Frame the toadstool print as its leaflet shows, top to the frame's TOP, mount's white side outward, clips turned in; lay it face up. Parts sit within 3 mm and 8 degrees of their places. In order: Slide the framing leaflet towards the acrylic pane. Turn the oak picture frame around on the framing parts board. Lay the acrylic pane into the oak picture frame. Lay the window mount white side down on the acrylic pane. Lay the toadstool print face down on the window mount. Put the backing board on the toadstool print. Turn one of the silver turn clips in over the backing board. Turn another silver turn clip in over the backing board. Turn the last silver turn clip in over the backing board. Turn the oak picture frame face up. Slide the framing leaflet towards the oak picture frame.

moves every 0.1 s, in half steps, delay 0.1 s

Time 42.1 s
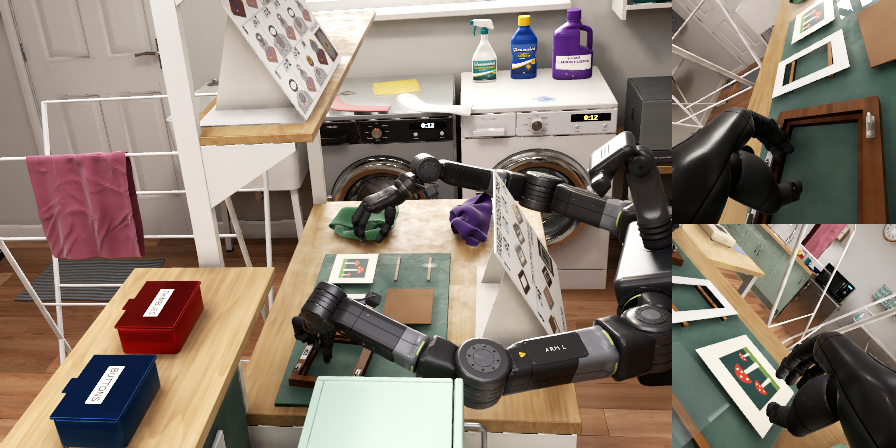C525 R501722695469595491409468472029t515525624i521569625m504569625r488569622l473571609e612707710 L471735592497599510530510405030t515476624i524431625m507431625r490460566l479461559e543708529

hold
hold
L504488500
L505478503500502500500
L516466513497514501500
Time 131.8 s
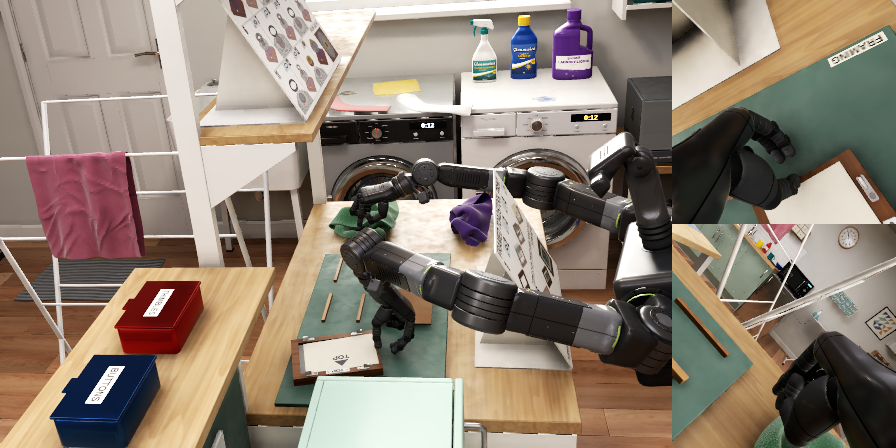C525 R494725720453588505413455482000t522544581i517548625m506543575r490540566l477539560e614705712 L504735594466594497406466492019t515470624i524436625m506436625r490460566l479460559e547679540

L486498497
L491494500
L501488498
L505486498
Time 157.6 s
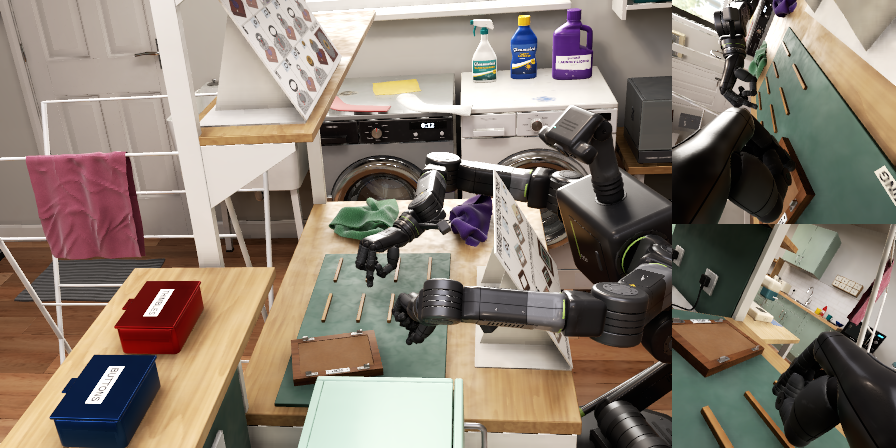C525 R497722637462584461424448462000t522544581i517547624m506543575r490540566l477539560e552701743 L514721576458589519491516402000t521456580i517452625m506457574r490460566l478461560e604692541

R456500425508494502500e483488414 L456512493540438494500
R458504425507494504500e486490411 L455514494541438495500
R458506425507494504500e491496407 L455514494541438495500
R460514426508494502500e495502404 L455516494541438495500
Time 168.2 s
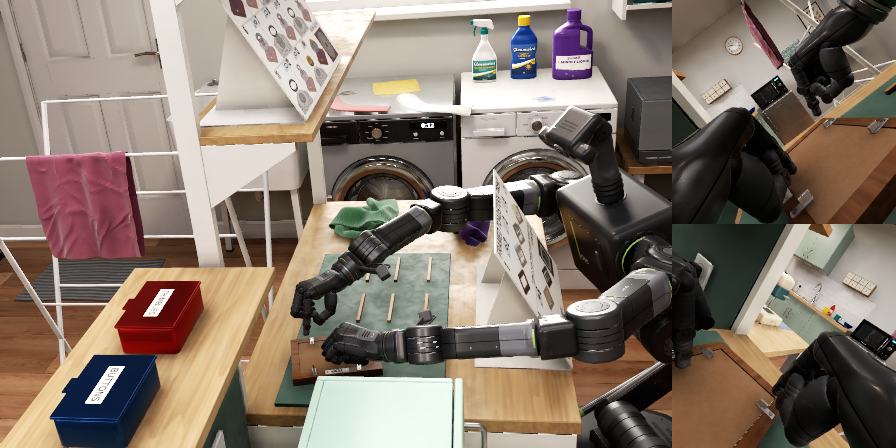C525 R462729606462584462419450469000t521544581i518547624m506543575r490540566l477539560e550706694 L475732579444578529574562475000t521456580i518457623m506457574r490460566l478461560e596701545

R497500544454544484500 L453484443551474489500
R498508538457540486500 L451500440554472488500i499496502
R497520526469528490500 L459514453543478491500
R501532512482516495500 L475526475527486496500
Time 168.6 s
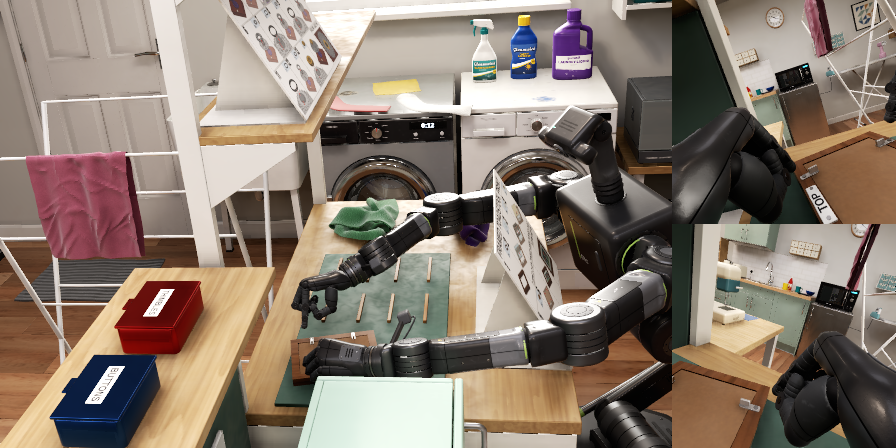C525 R461731613457575450412454506000t521544581i518547624m506543575r490540566l477539560e548714701 L466731568444569545580559509000t521456580i517453624m506457574r490460566l478461560e590707551

R502540501 L490538493513492498500
R505532491 L500532509
R505516487 L501516519
R503506486 L502504522
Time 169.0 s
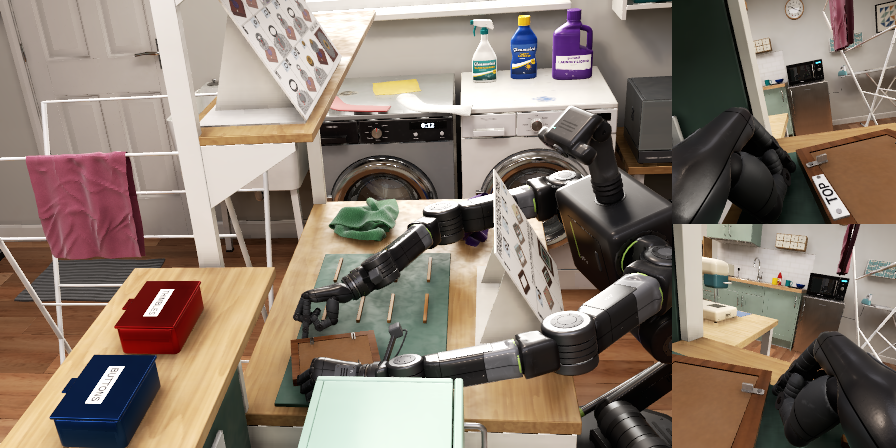C525 R461737612457574449411455510000t521544581i518547624m506543575r490540566l477539560e548718701 L464737568443567547581557516000t521456580i517454624m506457574r490460566l478461560e588711552

R502500488 L501500519
R505498491 L501498514
R506498492 Li500498501
hold
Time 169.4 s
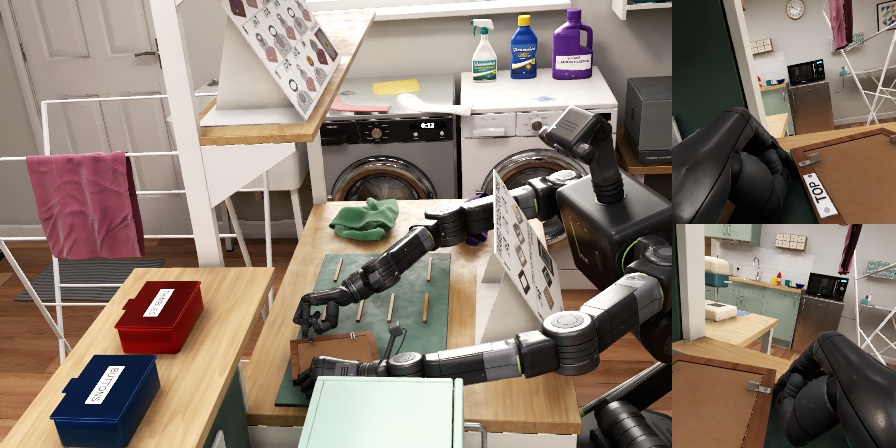C525 R460738610456574449412455510000t521544581i517548625m506543575r490540566l477539560e549719698 L464738569443568546580557516000t521456580i517453624m506457574r490460566l478461560e588711552

hold
hold
hold
R506498492e502488488
Re501476489
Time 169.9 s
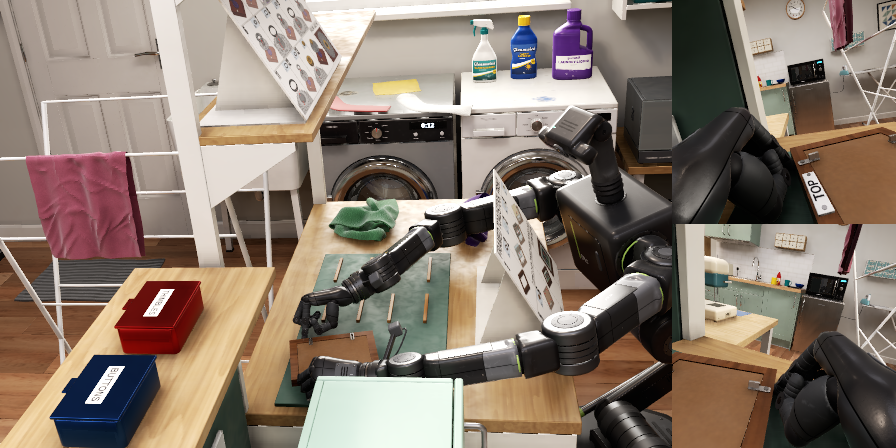C525 R460738610456574449412455510000t521544581i517548625m506543575r490540566l477539560e549719698 L464738569443568546580557516000t521456580i517451625m506457574r490460566l478461560e588711552

Ri500499500e501472489 Li500501500
Re501472489
Re501470489 Li500502499
hold
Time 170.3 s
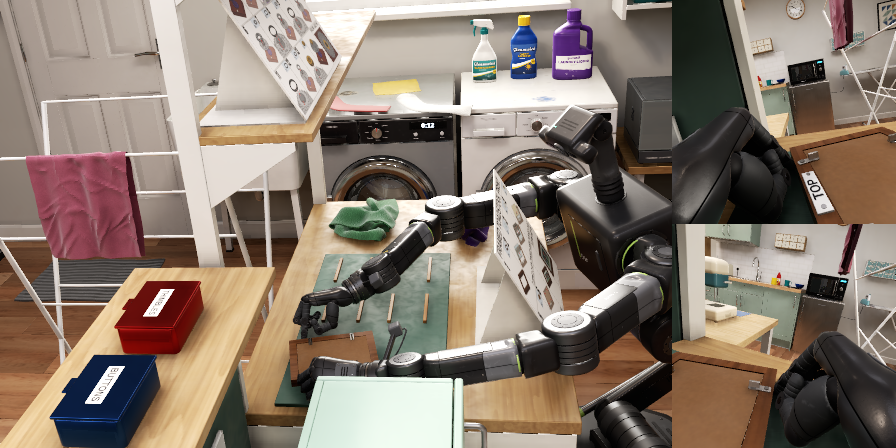C525 R460738610456574449412454510000t521544581i517549625m506543575r490540566l477539560e549711698 L464738569443568546580557516000t521456580i517451625m506457574r490460566l478461560e588711552

Ri500498499 Li500501500
hold
Ri500497499 Li500499500
hold
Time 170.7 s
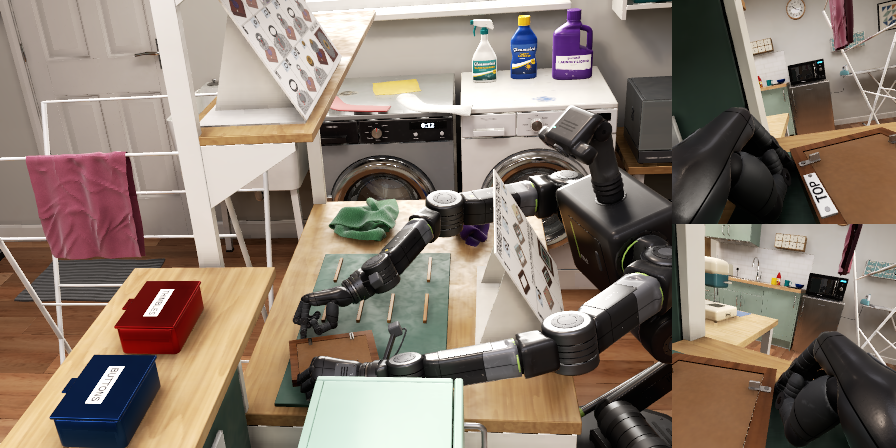C525 R460738610456574449412454510000t521544581i517550625m506543575r490540566l477539560e549710698 L464738569443568546580557516000t521456580i517452625m506457574r490460566l478461560e588711552

Li500501500
Ri500496499 Li500501500
R506488494 L500488516i500503499
R506472494i501496499 L500472516i500502500
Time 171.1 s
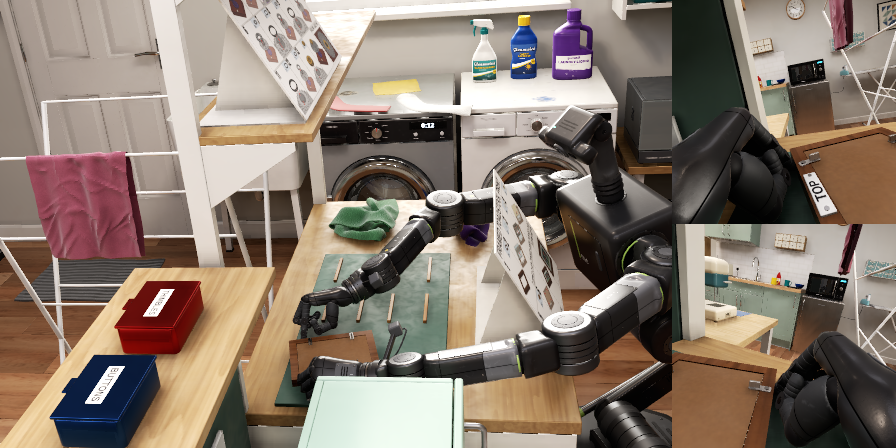C525 R460738610456574449412454510000t521544581i517549625m506543575r490540566l477539560e549710698 L464738569443568546580557516000t521456580i517452625m506457574r490460566l478461560e588711552

R506446494i500497499e504470488 L500446516i500501500
R506424492e507458483 L500424516
R504412493e509458480 L499412515
R504410493e510460478 L499408515
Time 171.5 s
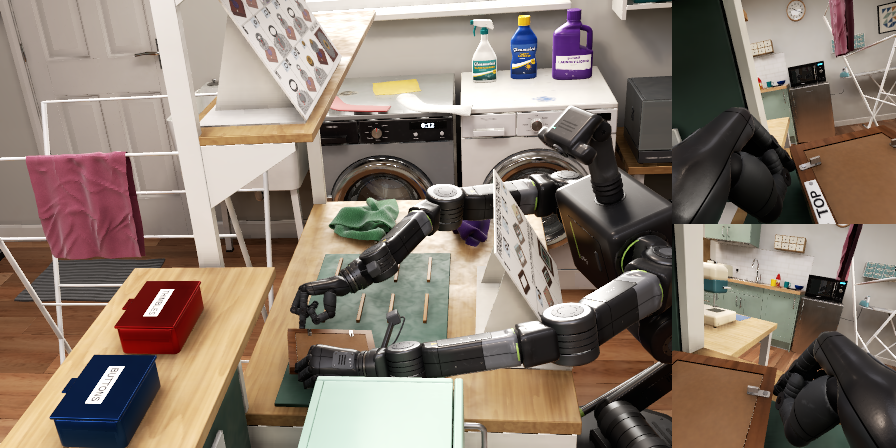C525 R460729610456574449412454511000t521544581i517547624m506543575r490540566l477539560e549705697 L463729569443567546580557516000t521456580i517452625m506457574r490460566l478461560e588705552

R504414493 L496412516
R503416490i500498499 L497416514
R502422492 L497422514
R504430493 L497430514
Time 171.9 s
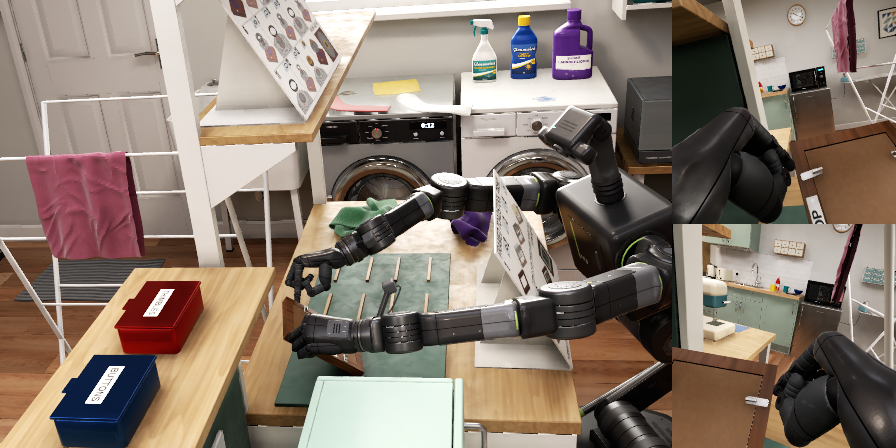C525 R459711610456574449411455510000t521544581i517547624m506543575r490540566l477539560e551697695 L462711569443567546580557516000t521456580i517452625m506457574r490460566l478461560e587695556

R504442493 L498442517
R504454493 L498454517
R508482493 L503480515
R515506492i500501500 L508506515
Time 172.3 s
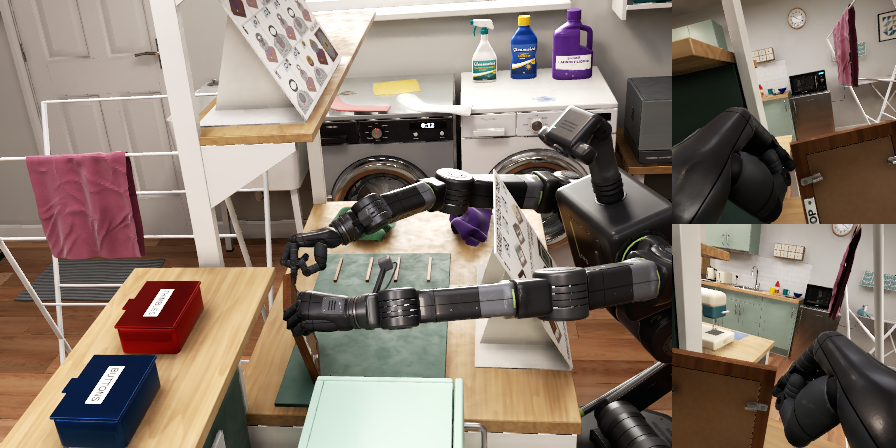C525 R458700610456574449411455510000t521543581i518545624m506543575r490540566l477539560e553692690 L461700569443568546580557516000t521456580i517452625m506457574r490460566l478461560e585690561

R526514494 L520516518
R540510497e492494532 L535510519
R553506499 L548506521499504502500
R560502498499498497500 L557504521i501503499
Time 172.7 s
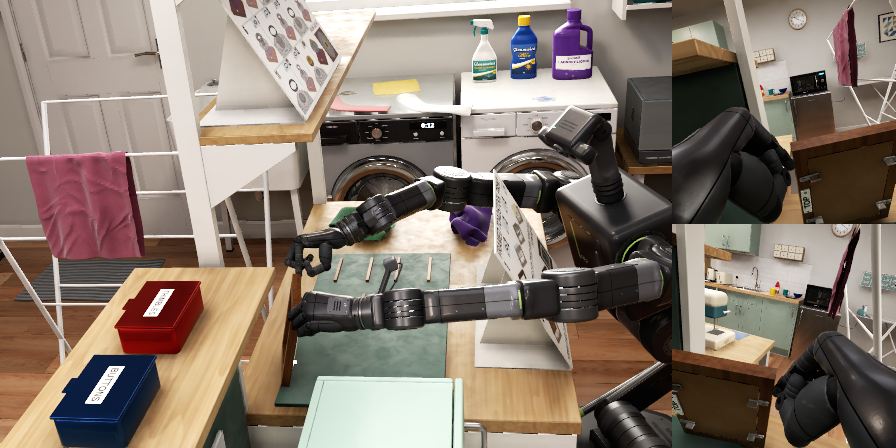C525 R462702610456574449412454510000t521543581i518546624m506543575r490540566l477539560e551691698 L466702570442567546580558516000t521456580i517451625m506457574r490460566l478461560e592687553

R569502498i500501501 L566504522499502502500
R580506500 L575506522501502503500i501503499
R586514501499498497500i500502500e497492535 L581514523501504503500i501504499
R589524500e499492531 L585524523499504502500
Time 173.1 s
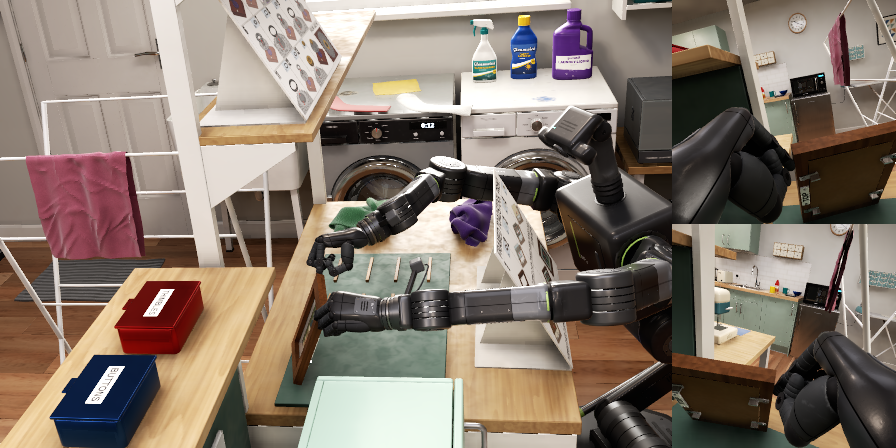C525 R474703611456574449411455511000t521544581i517549625m506543575r490540566l477539560e550690705 L477703571441566546579559517000t521456580i517452625m506457574r490460566l478461560e603684545

R590538501502496496500 L587538524499504502500
R592554502500496496500 L587552524499504502500
R586568501 L579566522499504502500
R575574499i501496499e493528505 L569572519499504502500
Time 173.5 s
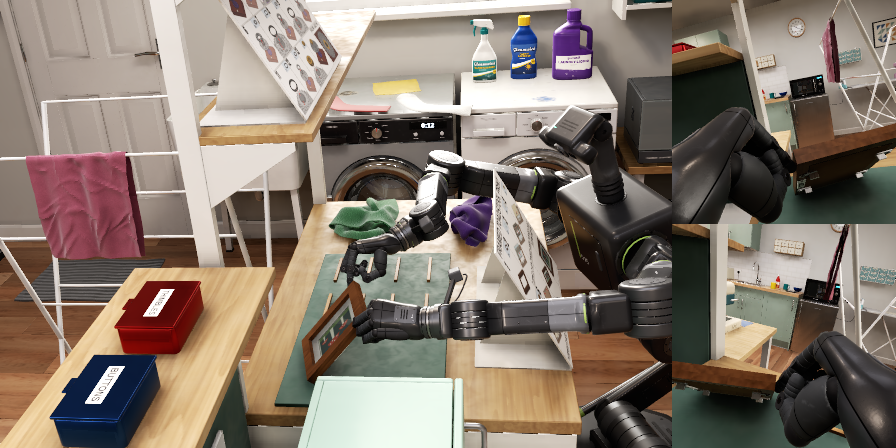C525 R491711613457575450411457511000t521544581i517552625m506543575r490540566l477539560e550690713 L495711572439565546578561516000t521456580i518454624m506457574r490460566l478461560e618686535

R558576497i501495499e493530501 L556576519
R545574497e493534496 L541574517i500499500
R531564496e494532494 L527560517500504500500
R522546496 L518546517
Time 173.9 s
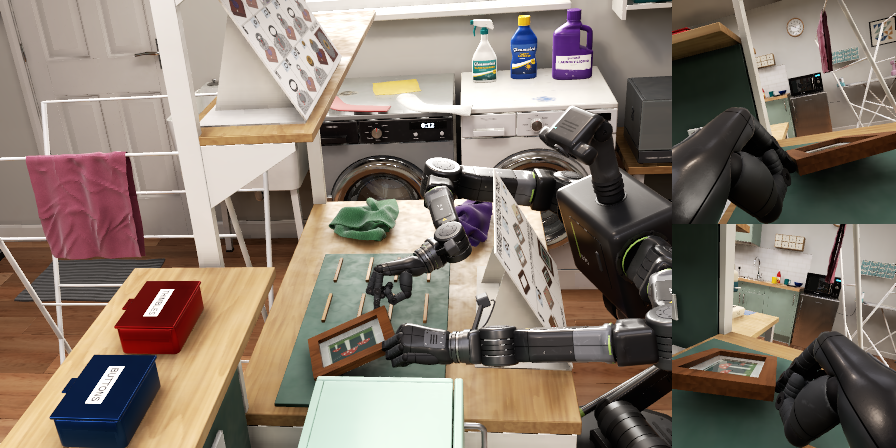C525 R503727614458575450410457511000t521544581i517552626m506543575r490540566l477539560e548696715 L506727573439565546577562516000t521456580i518454624m506457574r490460566l478461560e626698528

R518532496i501494498 L512532516i499500500
R513522493i501493498 L509520514i499500500
R510512494 L506510514i500498501
Ri501492497
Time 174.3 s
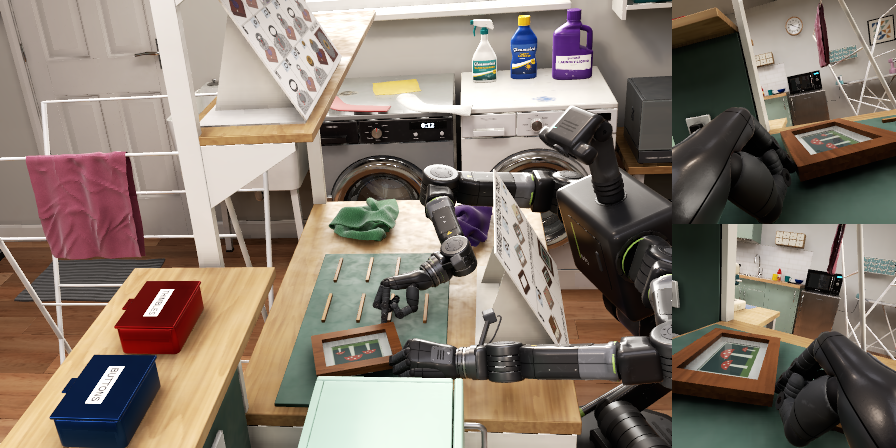C525 R505734614458575449410457511000t521544581i517551625m506543575r490540566l477539560e548700715 L509735573439565546577562516000t521456580i518454624m506457574r490460566l478461560e628705527

Li499498501
hold
Ri501496499
L501498514
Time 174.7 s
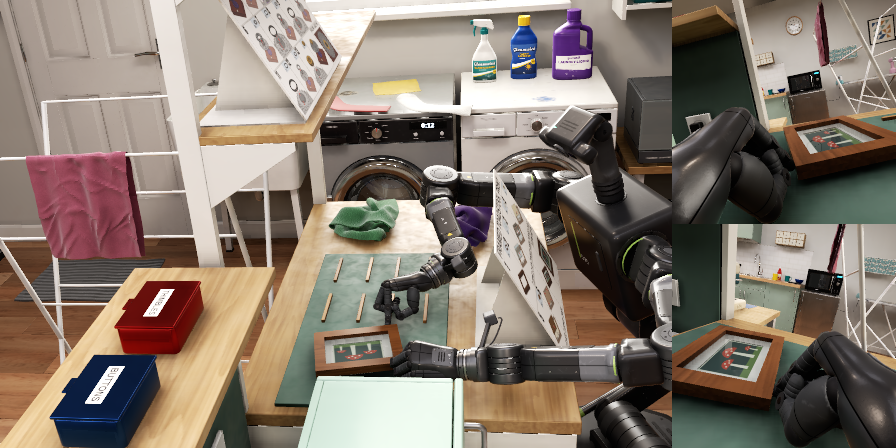C525 R505735614458575449410457511000t521543581i518545624m506543575r490540566l477539560e547701715 L509735573439564546577562516000t521456580i517452625m506457574r490460566l478461560e628705527

R506500497 L502498513
R505500498501498498500i500497499 L502498508
R503500506i500498499 L503496499
R504500514 L502496492
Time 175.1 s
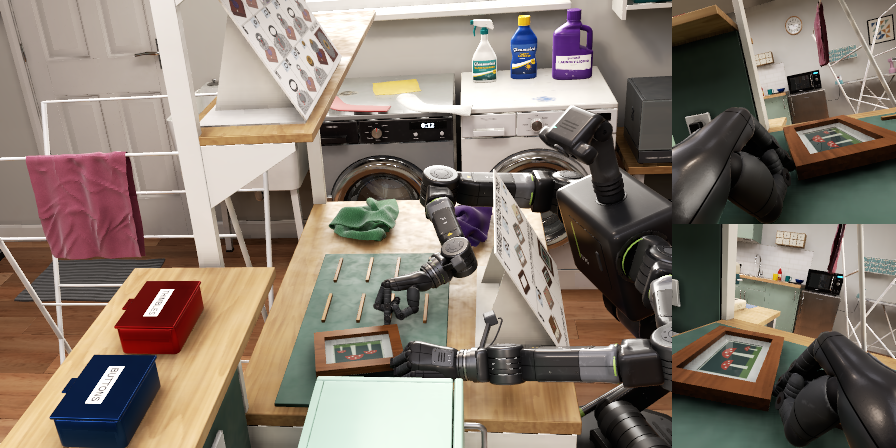C525 R505735614458575449410457511000t521544581i518546624m506543575r490540566l477539560e547701715 L509735573439565546577562515000t521456580i517452625m506457574r490460566l478461560e628705527

R500498521 L503496486i500499500
R500498521 L506496485
R501498512i500501501
R502498505 L501498498i500498501
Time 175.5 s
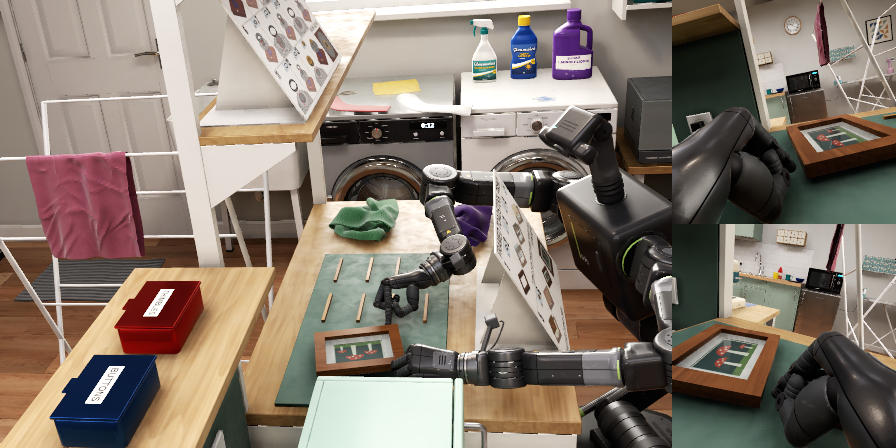C525 R506735617459576449410458510000t521543581i518544623m506543575r490540566l477539560e548701718 L509735571440565547577562515000t521456580i518454624m506457574r490460566l478461560e630707526

Ri500502501 Li500498501
Ri499504501
Ri499503501
R499488506 L501488498
